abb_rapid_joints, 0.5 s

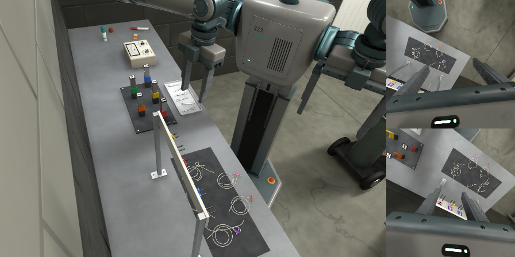R joints 113 29 -87 117 -71 96 -80, 492 -97 410, 9 -4 -100, 21 98 -3, 64. L joints 132 51 -100 113 123 -100 63, 474 273 492, 0 -1 -100, 0 100 -1, 128. Torso joints 785. Camera 1043 224 921, -60 -34 -72, -54 84 5
T_ROB_R: MoveAbsJ [113.2,29.4,-86.8,116.9,-70.7,95.9,-79.6], vmax, fine, tool0;
T_ROB_R: g_MoveTo 64.5;
T_ROB_L: MoveAbsJ [132.1,50.8,-100.4,112.8,123.2,-100.3,62.6], vmax, fine, tool0;
T_ROB_L: g_MoveTo 128.0;
Set_torso [784.7];

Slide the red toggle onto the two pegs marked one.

T_ROB_R: MoveAbsJ [111.0,16.5,-94.8,102.7,-83.6,93.8,-65.1], vmax, fine, tool0;
T_ROB_R: g_MoveTo 46.5;
T_ROB_L: MoveAbsJ [132.7,57.4,-101.1,111.2,120.6,-104.8,55.6], vmax, fine, tool0;
